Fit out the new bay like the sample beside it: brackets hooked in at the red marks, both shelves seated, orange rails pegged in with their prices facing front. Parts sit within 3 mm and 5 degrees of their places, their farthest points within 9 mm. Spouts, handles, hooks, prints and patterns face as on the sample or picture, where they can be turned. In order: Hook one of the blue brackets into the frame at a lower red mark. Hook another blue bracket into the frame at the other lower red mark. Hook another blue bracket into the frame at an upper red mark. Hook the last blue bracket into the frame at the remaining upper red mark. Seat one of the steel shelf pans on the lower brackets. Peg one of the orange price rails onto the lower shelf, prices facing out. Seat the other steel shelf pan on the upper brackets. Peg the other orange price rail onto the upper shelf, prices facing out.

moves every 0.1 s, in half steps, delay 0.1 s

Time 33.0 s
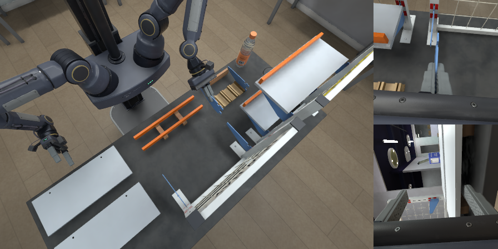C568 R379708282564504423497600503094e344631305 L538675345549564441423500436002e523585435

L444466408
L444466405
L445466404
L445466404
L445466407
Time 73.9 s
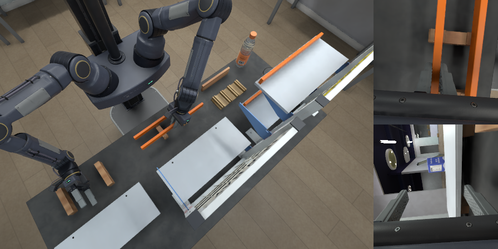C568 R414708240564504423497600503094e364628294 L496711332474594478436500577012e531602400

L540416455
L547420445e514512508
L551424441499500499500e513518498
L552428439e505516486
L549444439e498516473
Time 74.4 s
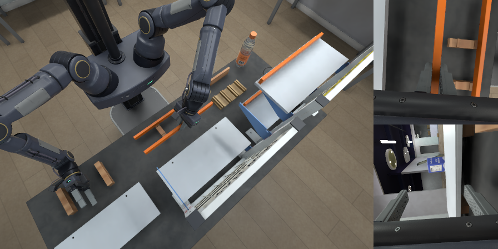C568 R414708240564504423497600503094e364628294 L506692320474594478436500577012e534603403

L549464439
L547486445e509544462
L544498451e513550463
L532510467
L519512480
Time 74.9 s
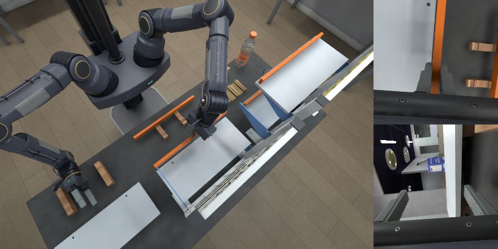C568 R414708240564504423497600504094e364628294 L518684305474594478436500577012e535612395

L507508493
L503502500
hold
hold
L500504503
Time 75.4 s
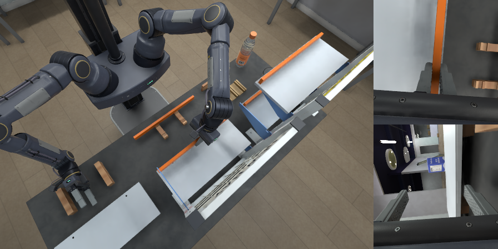C568 R414708240564504423497600503094e364628294 L521686302474594478436501577012e536615392

L500512503497500500500
L500516503
L503512503
L506508500
L506506497
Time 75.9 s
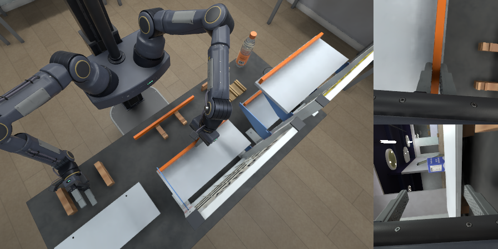C568 R414708240564504423497600503094e364628294 L521689302474594477436502577012e536616392

L504504496
L506504497
hold
hold
L503510500
L503518500
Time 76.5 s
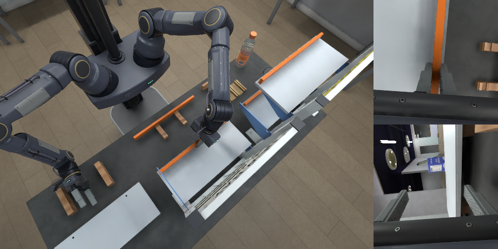C568 R414708240564504423497600503094e364628294 L522690301474594477436501577012e536617391

L503526500
L503534500
L504534501
L504530501
L504530501
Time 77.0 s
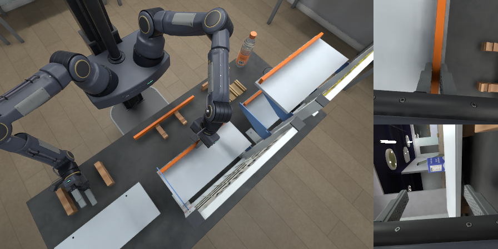C568 R414708240564504423497600503094e364628294 L522692301474594477436502577012e537619390

hold
hold
L503520503
L503510503
L500504503
L500500503
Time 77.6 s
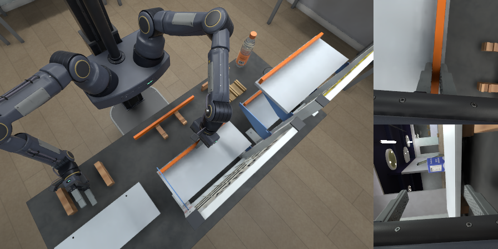C568 R414708240564504423497600503094e364629294 L522692301474594477436502577012e537618391

L499500507
L497500509
L497500509
L499500507
hold
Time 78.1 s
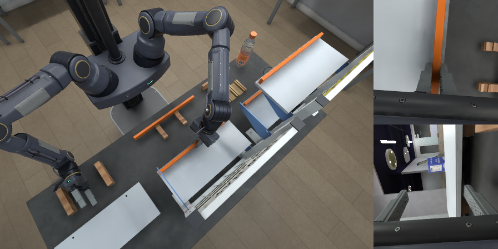C568 R414708240564504423497600503094e364628294 L521692302474594476436502577012e537618392

hold
L497500506
hold
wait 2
L499500504500502500520
hold
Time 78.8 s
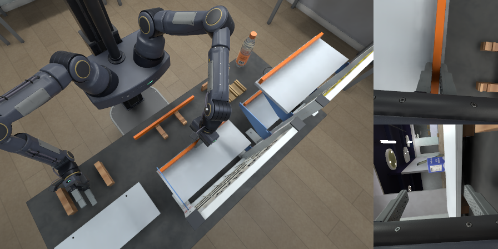C568 R414708240564504423497600503094e364628294 L521692302474594476436502577012e537617392

hold
hold
hold
hold
R501498501 L500496503
R504504496 L500486503
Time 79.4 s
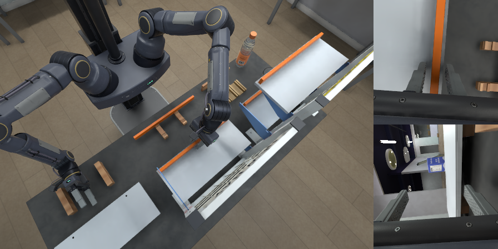C568 R414708240564504423497600503094e364628294 L521692302474594477437502578032e537618392

R511510488 L500472503
R522518477 L497448509
R532522464 L491432521
R540514452 L478444556
R547504448 L466468589500500500504e498442572
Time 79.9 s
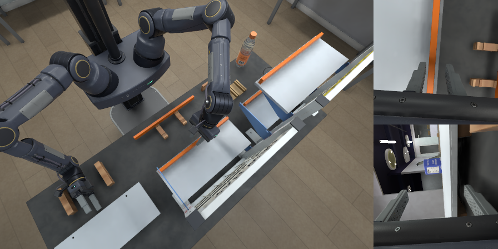C568 R420712232564504423497600503094e368634291 L519681307474594477437502578032e536610398

R548498446 L468488610
R544498451 L481500614501500501500
R533498462 L503514613
R522498477500500500460 L523526613
R510496490499500501460 L536532611
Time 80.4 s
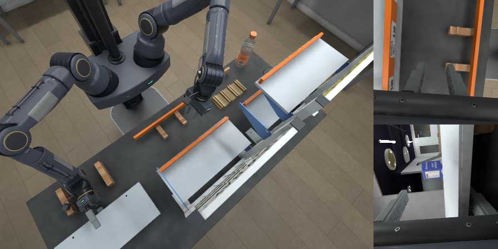C568 R429712221564504423497600503094e374637289 L515681332474594477437502577036e536600417

R503498497499500501460 L541532608
L541534605
R500498503 L541534605503500500500
R500498503500500500460 L541534605e486490567
R500496503500500500460 L543534606
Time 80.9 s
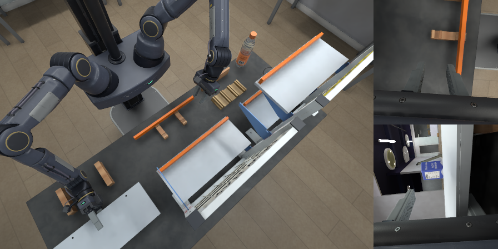C568 R430712220564504423497600503055e375637288 L527690361474594478437501577036e535596442

R499496501500500500460 L543534606e489504572
R499496501500502500460 L541534605e494516574
R499488501 L538532597
R499474504500500500500 L532528585501500501500
R493454513 L524518562
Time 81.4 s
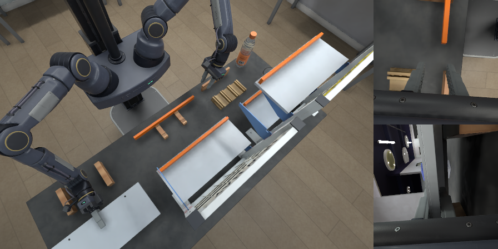C568 R430711220563505423497600504012e375635289 L537699386474594478437501577036e532598460

R482442527 L515510539
R466434550 L506504520
R454434569
R450436579497500497500
R449436581
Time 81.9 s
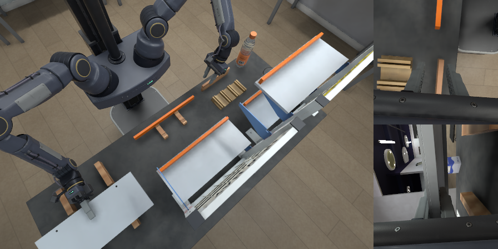C568 R423698232563506423496600504012e370622294 L539700391473594478437500577036e531598462

R456430582
R470426581
R492418581
R513412576
R534410568496498496500
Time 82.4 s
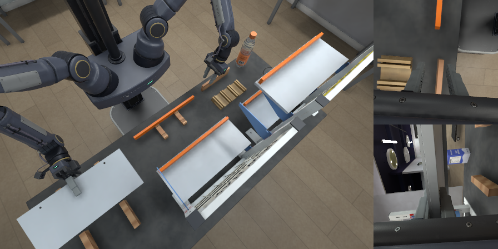C568 R416678254563505422496600504012e365598311 L539700391473594478437500577036e531598462

R548412562
R555412558
R555410558494500497500
R553414558
R555412558496498496500
